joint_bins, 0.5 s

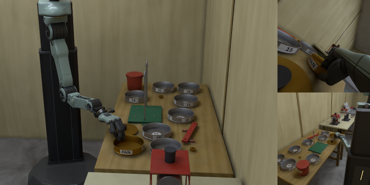R joints -24 11 90 0 -30 0, 702 302 30, 53 23 -82, 75 34 58, 6, tips 20 43 148, 31 68 150, 8 68 149, -13 48 79. Torso joints 588. Base. Camera 2535 28 985, -92 19 -35, 20 98 0

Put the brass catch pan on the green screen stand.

129 126 147 137 111 120 0 129 136 125 127 125 126 128 123 126 128 128 124 128 128 128 128
